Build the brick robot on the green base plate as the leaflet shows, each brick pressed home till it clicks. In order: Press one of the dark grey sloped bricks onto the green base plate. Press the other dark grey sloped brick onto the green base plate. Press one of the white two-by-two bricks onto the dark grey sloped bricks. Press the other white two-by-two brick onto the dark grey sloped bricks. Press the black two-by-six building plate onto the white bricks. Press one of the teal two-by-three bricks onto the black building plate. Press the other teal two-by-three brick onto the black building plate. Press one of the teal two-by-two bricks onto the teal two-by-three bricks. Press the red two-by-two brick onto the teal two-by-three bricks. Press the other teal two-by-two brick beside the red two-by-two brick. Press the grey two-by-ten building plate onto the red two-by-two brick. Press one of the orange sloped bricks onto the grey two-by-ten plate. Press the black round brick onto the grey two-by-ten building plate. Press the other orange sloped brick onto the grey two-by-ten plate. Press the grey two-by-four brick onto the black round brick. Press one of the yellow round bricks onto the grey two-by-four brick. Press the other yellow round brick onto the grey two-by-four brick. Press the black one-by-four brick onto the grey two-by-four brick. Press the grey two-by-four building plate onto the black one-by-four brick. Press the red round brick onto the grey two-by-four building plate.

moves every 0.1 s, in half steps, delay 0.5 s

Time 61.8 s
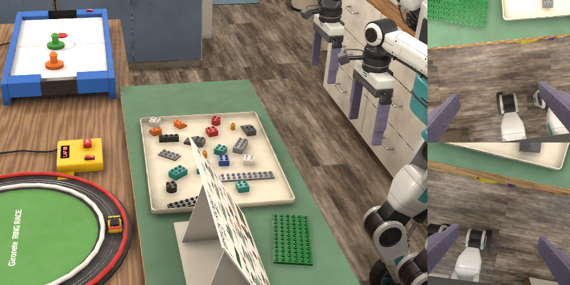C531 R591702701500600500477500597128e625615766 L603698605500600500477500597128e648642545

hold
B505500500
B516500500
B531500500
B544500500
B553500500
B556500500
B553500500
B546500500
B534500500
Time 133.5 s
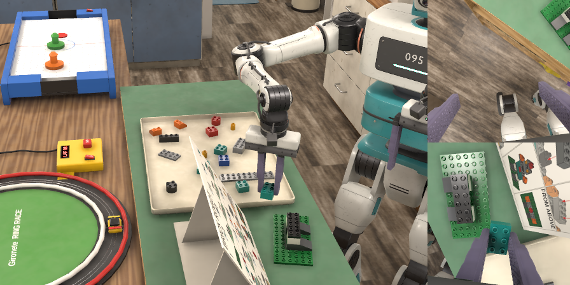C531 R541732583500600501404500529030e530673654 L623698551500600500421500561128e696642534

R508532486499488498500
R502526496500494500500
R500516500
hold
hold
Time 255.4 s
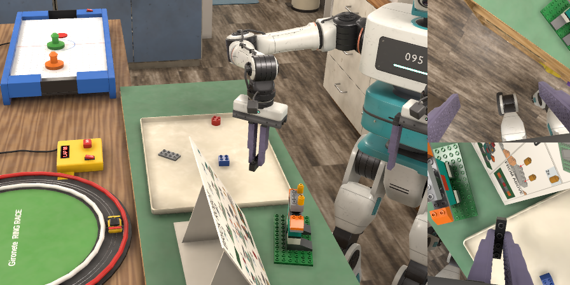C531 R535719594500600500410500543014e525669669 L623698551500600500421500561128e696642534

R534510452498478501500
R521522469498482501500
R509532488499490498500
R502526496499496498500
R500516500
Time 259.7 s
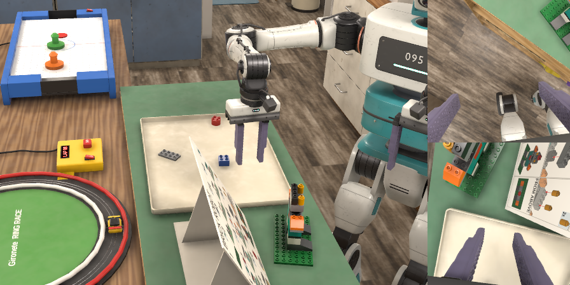C531 R527720600500600499404499472046e524666674 L623698551500600500421500561128e696642534

R432528577500478500500
R431528580500478500500
R431528580501476502500
R431528580501476502500
R432528577500476500500
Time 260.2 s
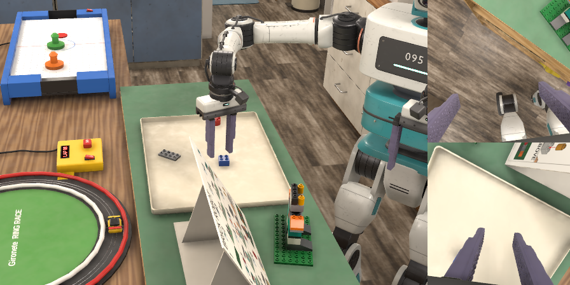C531 R508728622500600500413500451046e524666695 L623698551500600500421500561128e696642534

R434530576500476500500
R440530568501476502500
R449530558499476503500
R460530547499476503500
R470532536501478502500
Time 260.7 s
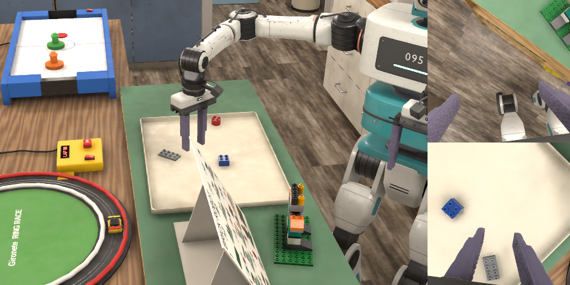C531 R490735644500600500426500433046e528666708 L623698551500600500421500561128e696642534

R483530519501484502500
R493526504501490502500
R500516500
hold
hold
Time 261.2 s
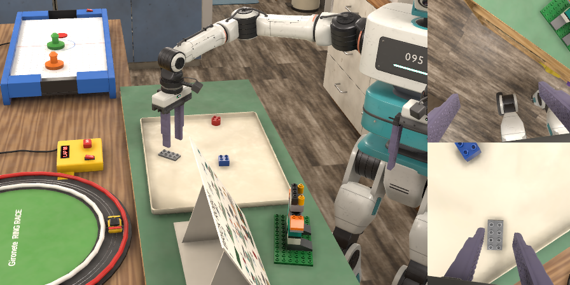C531 R475744661500600499443500418046e529667712 L623698551500600500421500561128e696642534

hold
R500518500
R500534500
R500536500
R500526500
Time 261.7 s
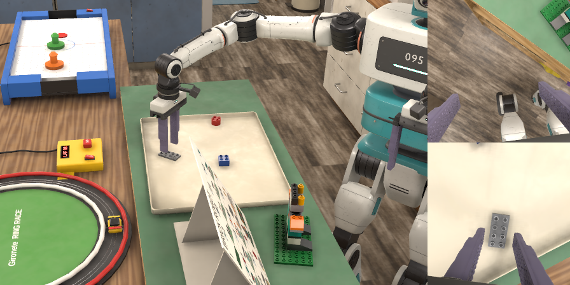C531 R472749664500600500450500413046e529668711 L623698551500600500421500561128e696642534

R500514500
R500506500
hold
hold
R500500500500500500460
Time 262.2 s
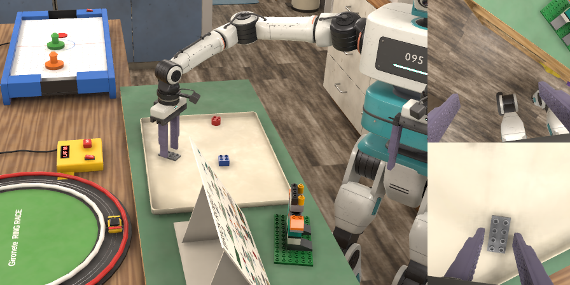C531 R472754664500600500450500413046e529670710 L623698551500600500421500561128e696642534

R500500500499500498460
R500500500499500498460
R500500500500500500462
hold
R500500500
hold
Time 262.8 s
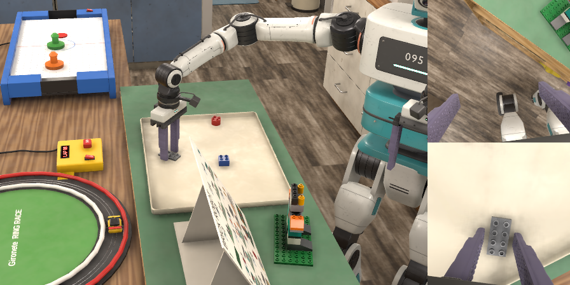C531 R472757664500600500450500413046e529670710 L623698551500600500421500561128e696642534

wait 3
R500472500
R504444495
R522434475500510500500e502476511
R545438450500520500500
R560450432502524499500
R565462425501524497500
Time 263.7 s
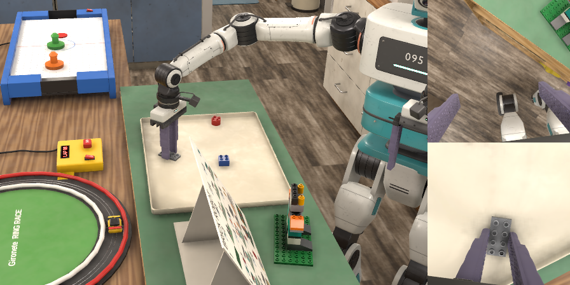C531 R472757664500600500450500413031e529670710 L623698551500600500421500561128e696642534

R569468420499524498500
R572470421499524498500
R572472421499524498500
R569472420499524498500e486502453
R569472420500524500500e487498450
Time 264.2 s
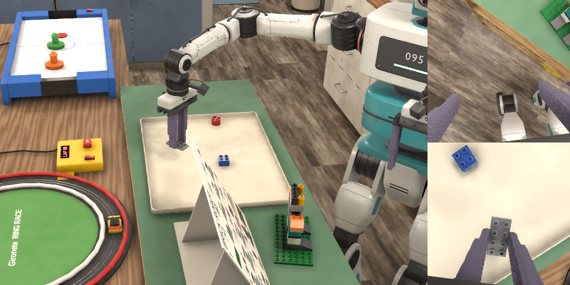C531 R479742656499600500442499419031e529666712 L623698551500600500421500561128e696641534

R572472421500524500500
R572472421499524498500
R569472420501524497500
R570472422501524497500
R572472421500524500500
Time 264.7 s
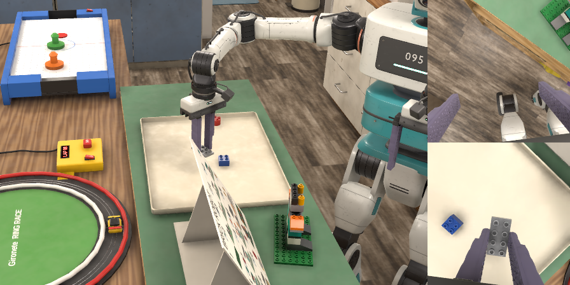C531 R500733632499600500423499436031e526667703 L623698551500600500421500561128e696641534

R571472419498524501500e503490422
R569472420499524498500
R569470420499524498500
R570472422500524500500
R570472422498524501500
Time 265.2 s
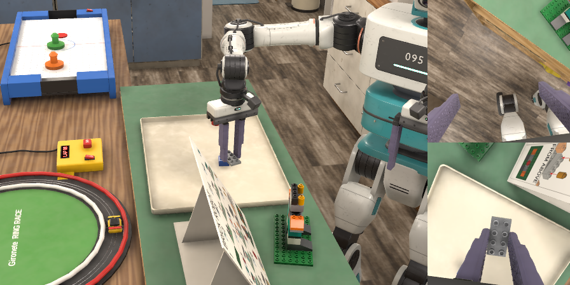C531 R519725610500600500411500455031e523667684 L623698551500600500421500561128e696642534

R568472423498524501500
R562478428499524498500
R556486437499524498500
R546496447498524501500e531488447
R534506459498522501500
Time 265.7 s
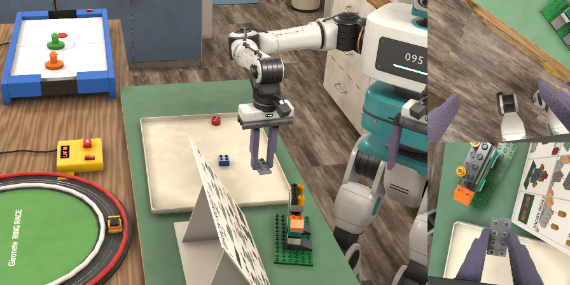C531 R538717588500600501403500477031e526665660 L623698551500600500421500561128e696642534

R521516476497516499500
R508524490499510498500
R500516500
hold
R500500500
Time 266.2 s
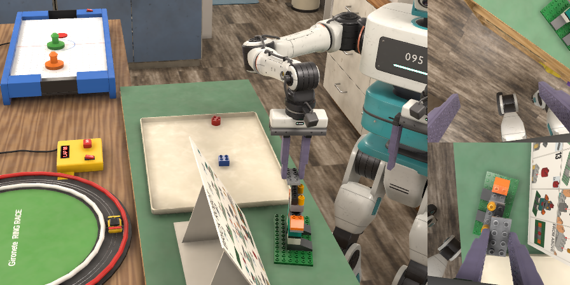C531 R555712570500600501400500500031e536662640 L623698551500600500421500561128e696641534

hold
hold
R500506500
R500512500
R500510500500502500500
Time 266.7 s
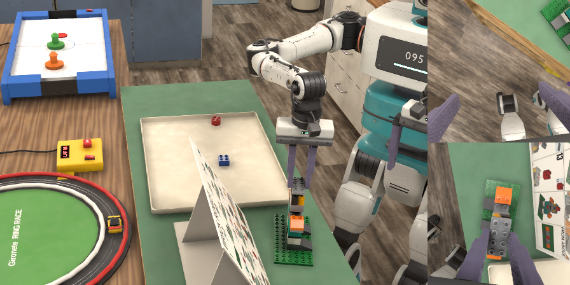C531 R557716567500600500400500508031e537663638 L623698551500600500421500561128e696641533

R500506500
R500504500
R500506500
R500512500
R500518500
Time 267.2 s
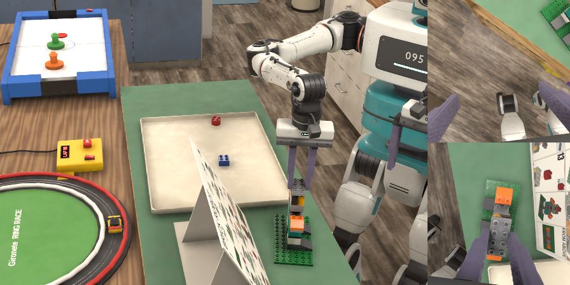C531 R557717566500600500400500508031e538664637 L623698551500600500421500561128e696641533

R500524500
R500530500
R501532502
hold
hold
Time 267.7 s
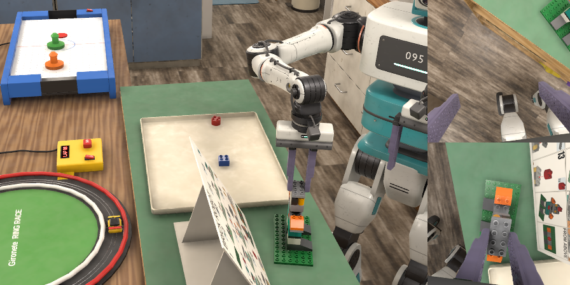C531 R557718566500600500400500509031e538665638 L623698551500600500421500561128e696641533

R499518503
R498504501
R501496502
R501490502
hold
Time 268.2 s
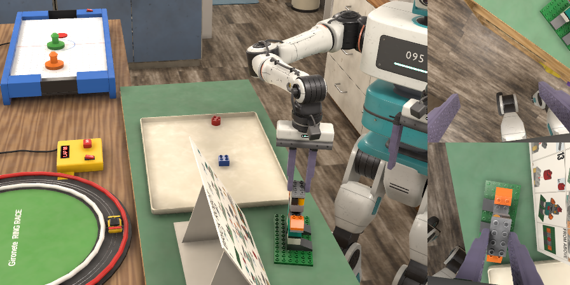C531 R557718566500600499400500509031e537665638 L624698551500600500421500561128e696641533

R500498500
hold
R500502500
hold
hold
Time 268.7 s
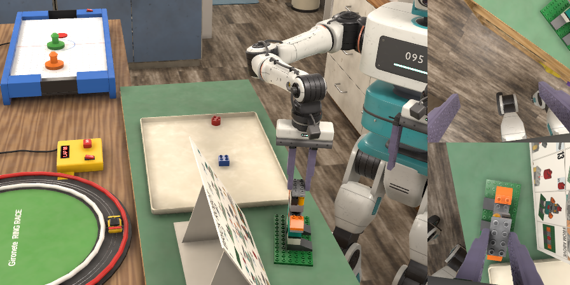C531 R557717566500600500400500509031e537665638 L623698551500600500421500561128e696641534

R499502498
R499504498
R500506500
R500508500
R498512501
R500518500
R500524500
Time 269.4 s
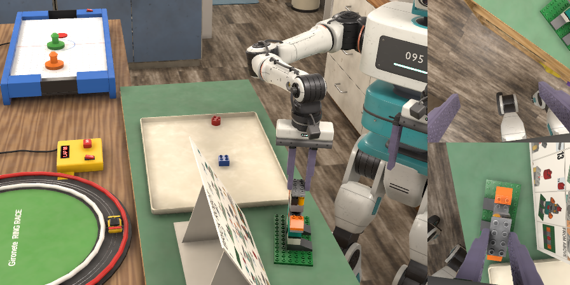C531 R557718566500600500400500509031e538664638 L623698551500600500421500561128e696641534

R500528500
R500526500
hold
hold
R500512500
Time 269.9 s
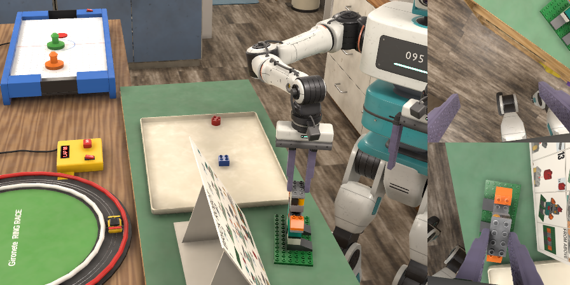C531 R557719566500600499400500509031e537665638 L623698551500600500421500561128e696641533

R500502500500500500510
R501500502
hold
R500500500
R498496501
R497476506
R492458521500502500500e488474514
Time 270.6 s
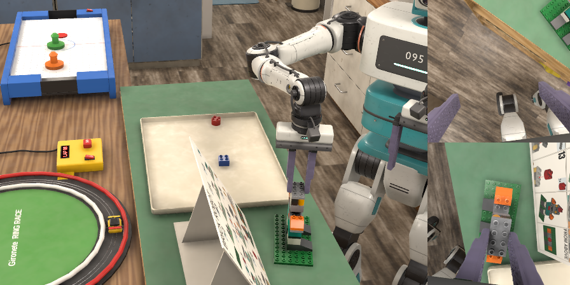C531 R557719566500600499400500509031e537666638 L623699551500600500421500561128e696641534

R481470555
R472494586500504500505e455494578
R467510601502506499500e453502597
R466518604502506499500e461508600
R466522604502506499500
